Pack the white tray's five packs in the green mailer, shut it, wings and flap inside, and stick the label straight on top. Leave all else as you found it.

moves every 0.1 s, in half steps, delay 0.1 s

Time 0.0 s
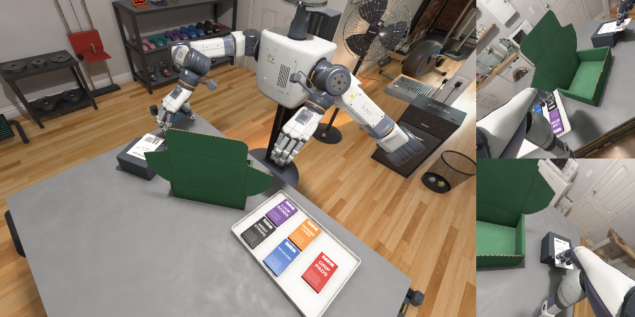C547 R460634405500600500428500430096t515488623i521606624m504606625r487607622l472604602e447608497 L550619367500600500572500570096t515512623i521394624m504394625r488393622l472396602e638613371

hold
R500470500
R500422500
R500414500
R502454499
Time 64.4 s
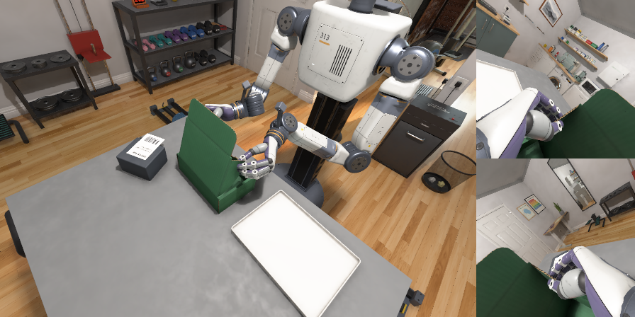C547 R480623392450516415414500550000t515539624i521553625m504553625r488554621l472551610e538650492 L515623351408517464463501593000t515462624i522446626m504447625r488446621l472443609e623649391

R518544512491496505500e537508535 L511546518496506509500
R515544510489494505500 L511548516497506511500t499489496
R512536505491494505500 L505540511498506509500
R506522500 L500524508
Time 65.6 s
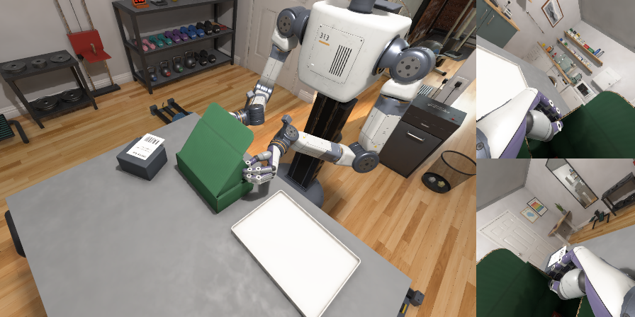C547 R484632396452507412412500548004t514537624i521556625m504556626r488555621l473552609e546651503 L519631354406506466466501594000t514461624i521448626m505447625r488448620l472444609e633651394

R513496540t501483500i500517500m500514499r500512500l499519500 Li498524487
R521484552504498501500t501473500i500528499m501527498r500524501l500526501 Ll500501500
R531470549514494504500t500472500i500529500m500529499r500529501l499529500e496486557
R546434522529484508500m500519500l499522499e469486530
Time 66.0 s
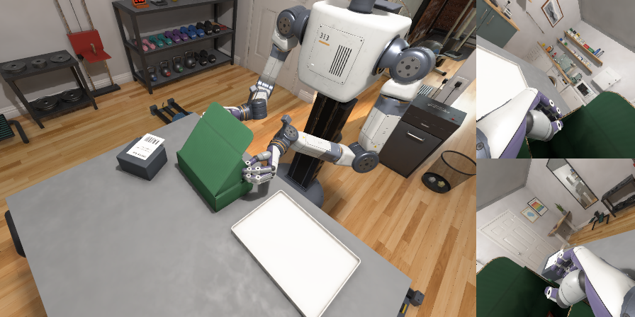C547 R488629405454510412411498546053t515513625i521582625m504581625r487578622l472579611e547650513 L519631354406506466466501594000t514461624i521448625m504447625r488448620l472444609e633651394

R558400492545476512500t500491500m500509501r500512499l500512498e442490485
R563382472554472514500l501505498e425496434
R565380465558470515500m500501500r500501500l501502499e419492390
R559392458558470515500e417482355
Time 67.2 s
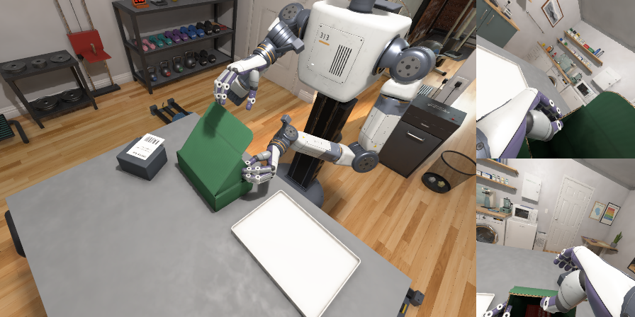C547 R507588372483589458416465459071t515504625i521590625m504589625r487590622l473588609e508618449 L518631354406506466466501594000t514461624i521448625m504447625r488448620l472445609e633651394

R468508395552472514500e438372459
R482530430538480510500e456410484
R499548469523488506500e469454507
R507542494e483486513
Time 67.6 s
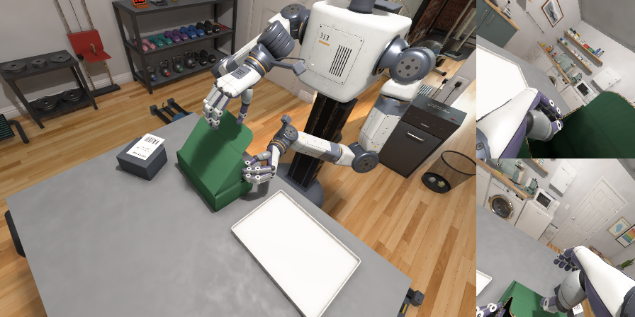C547 R504593359481597483426474438071t515504625i521590625m504589625r487590622l473588609e499599444 L518631354406506466466501594000t514461624i521448625m504447625r488448620l472445609e633651394

hold
Lt506467482m501512493l501501500
hold
hold
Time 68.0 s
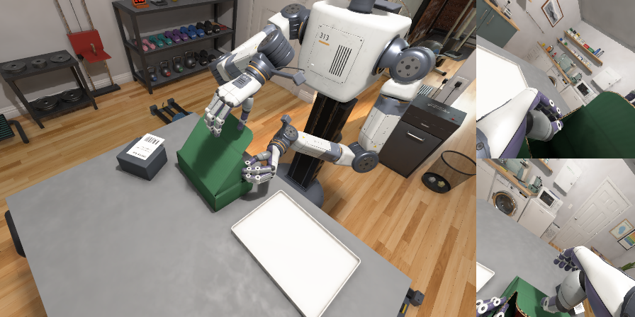C547 R504596359480597483427474437071t515504625i521590625m504589625r487590622l473588609e498598445 L518631354406506466466501594000t514461624i521448625m502448625r488448620l473445609e633651394

hold
R505510509500502500500e492496509
R513520517500504500500e484490515
R517524522500504500500e480486518
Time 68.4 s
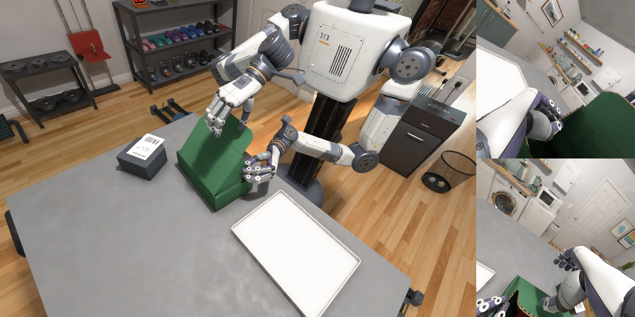C547 R505598360480597483426474438071t515504625i521590625m504589625r487590622l473588609e496598447 L518631354406506466466501594000t514461624i521449625m502448625r488448620l473446609e633651394

R519524522500504500500e484488515
R516526520e491498513
R518530518
R517532516
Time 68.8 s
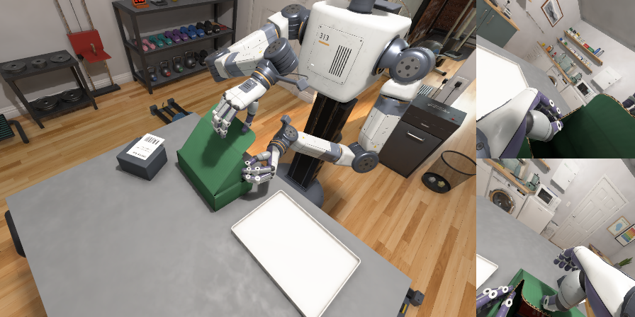C547 R509602364480596483425474440067t516508625i521590625m504589625r487590622l473588609e494597450 L518632354406507466466501594000t514461624i521449625m502448625r488448620l473446609e633651394

R514536513502500499500t498495499
R511538509t498494499
R509542508t498493499
R505542505t498493499
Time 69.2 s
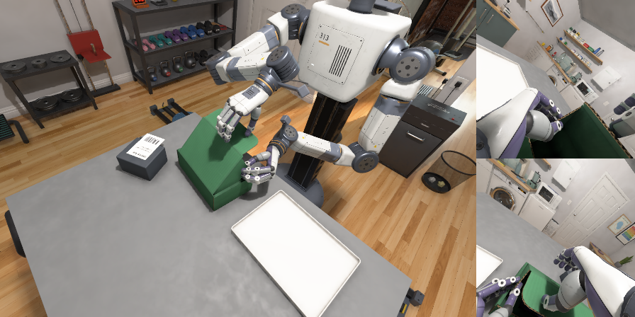C547 R511608366480597484424474440067t516508624i521590625m504589625r487590622l473588609e495601452 L518632354406507467466501594000t514461624i521449625m502448625r488448620l473446609e633651394

R502542501t497492499
R499542498t497492500
R495542497t498493500
R492540494
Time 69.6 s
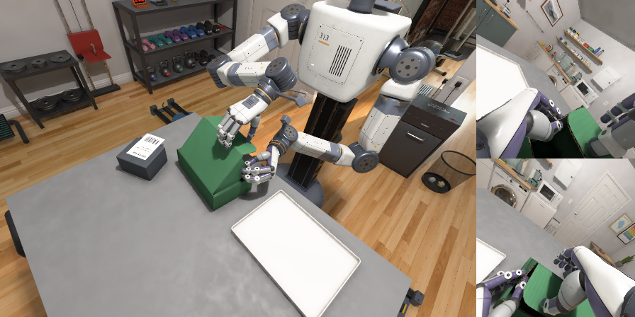C547 R511616366480597484424475440073t514501624i521590625m504589625r487590622l473589609e496605454 L518632354406507467466501594000t514461624i521449625m502448625r488449620l473446609e633651394

R490536493e499510511
R492526494t500499500e498504509 Li498523487m503512493
Rt501500500
Rt501501500
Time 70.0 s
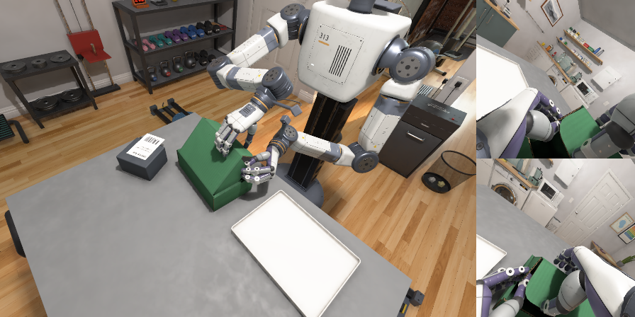C547 R510621365480597484424475440075t513500624i521590625m504589625r487590622l473589609e496606455 L518632354406507466466501594000t514462624i520449625m501448624r488449620l473446609e633651394

Rt501502501
Rt501503501
Rt502503501 L502498501t503482493i499512494m503507496
Rt502503500 L506498500t499500500i500501500m500501500r500501500
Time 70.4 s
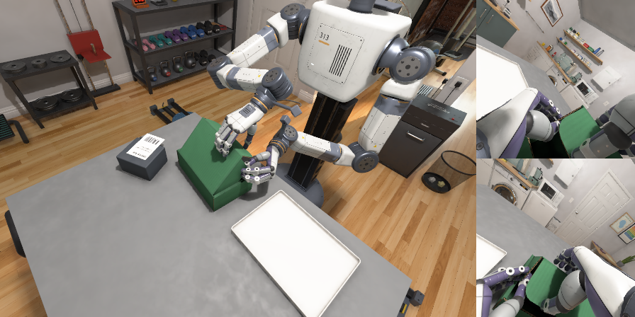C547 R510621365480597484424475440073t514502624i521590625m504589625r487590622l473589609e496606455 L518632354406507466466501594000t513462624i520449625m502448625r488449620l473446609e633651394

Rt502503500 L520498503t500502500i500498500m499498500r500498500l500498500
Rt502504500 L539498505t501504500i501496500m498495500r500495500l500495500
L552498491497506497500t501507499i501488500m499490500l500493500
Rt500504500 L550500463489516491500t502505499i501490500m501491500r500494501l500492500e573486444
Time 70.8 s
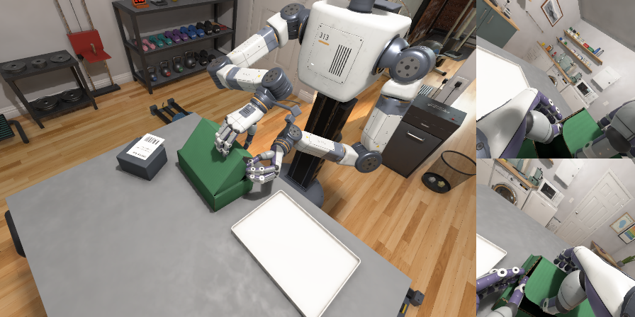C547 R510621365480597484424475440072t516502624i521590625m504589625r487590622l473589609e496606455 L523631355406507467467501594007t513468625i520446625m501445624r487446620l473443609e637651394

Rt499504500 L527502428479530485500i501494500r500493501l499494500e575466397
L494504398471542479500t501499500m503498500r500494501e558440363
Rt499504501 L469504378466550474500m502500501r500496501e536418350
Rt499503501 L463504369463552471500t500498501
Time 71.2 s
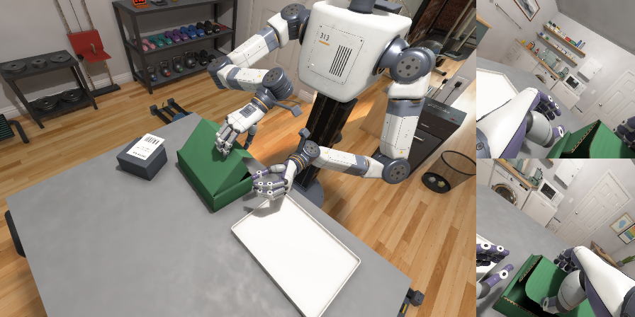C547 R510621365480597484424474440069t516505624i521590625m504589625r487590622l473589609e496606455 L524632337402516491495522597017t515470624i521438625m503437625r487438621l472435609e651640369

L462504374463552471500e499416386
L461502384463552471500e476420403
Rt498501500 L454502405465554473500
L447502430465552471500
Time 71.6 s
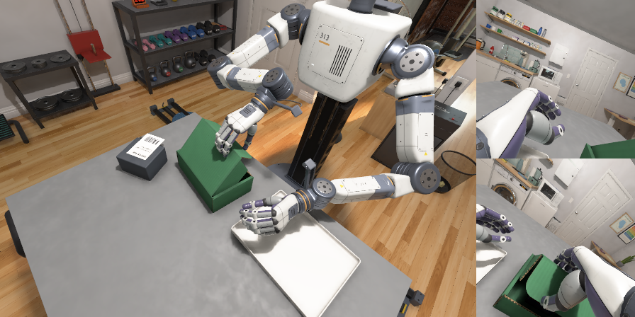C547 R510621365480597484424474440069t516506625i521590625m504589625r487590622l473589609e496606455 L516633316409536520535543583016t515469625i521438625m504438625r487437622l472435609e647625349

L440504459465552471500
Rt498500499 L434502486463552471500
L426504519463552471500
Rt498499499 L420502546463552471500
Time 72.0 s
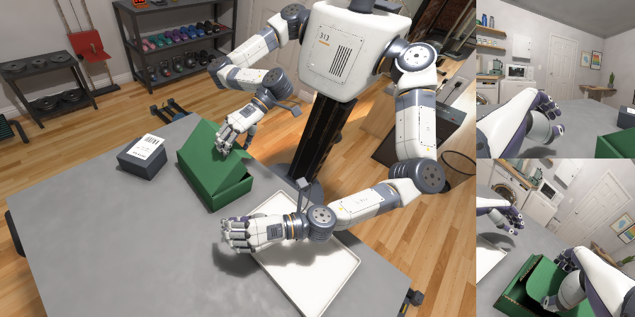C547 R510621365480597484424474440069t515506624i521590625m504589625r487590622l473590609e496606455 L506635312426556536565550557016t515469625i521438625m504438625r487437622l472435609e634614341

L414502568463552471500e381444499
Rt498500500 L410502584463552471500
L408506593463552473500
L408504593463550473500
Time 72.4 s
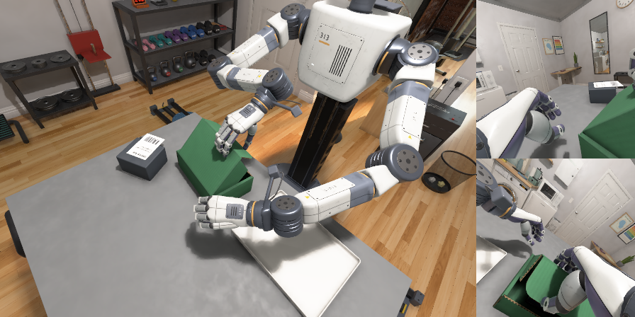C547 R510621365480597484424474440070t515505624i521590625m504589625r487590622l473590609e496606455 L488636329457580541590543510016t515469625i521438625m504438625r487437622l472435609e604600342

L425510586468544476500
Rt498500501 L451520576474536481500
L481534557484524488500
L506538536492510494500
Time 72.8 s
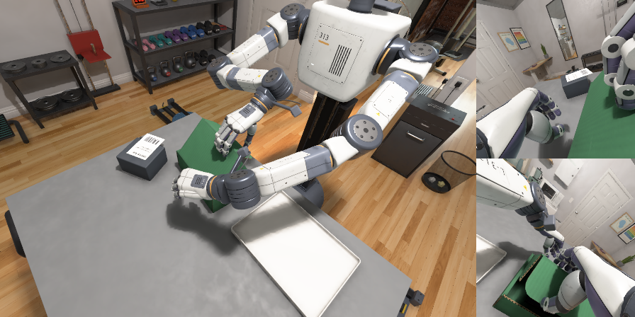C547 R510621365480597484424475440071t515504624i521590625m504589625r487590622l473590609e496606455 L478640343477591534593530481016t515469625i521438625m504438625r487437622l472435609e585592352

L516534518
L512518507
hold
hold
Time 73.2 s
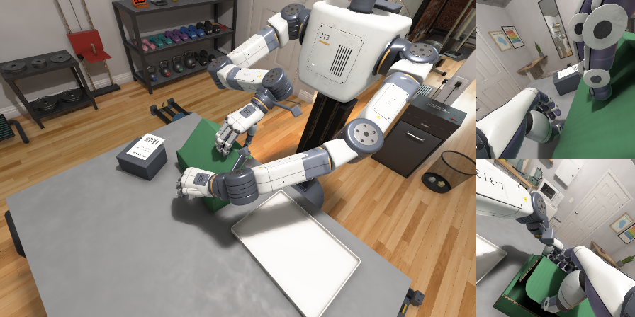C547 R510621365480597484424475440071t514504625i521590625m504589625r487590622l473590609e496606455 L480644347479592532593529478013t514466624i521438625m504438625r487437622l472435609e586594351

hold
R494510493506504492500t500501499 L499504498t502504501
R488518487512506484500 L499504496501502502500
R483524484512506482500t500502499 Lt503504501
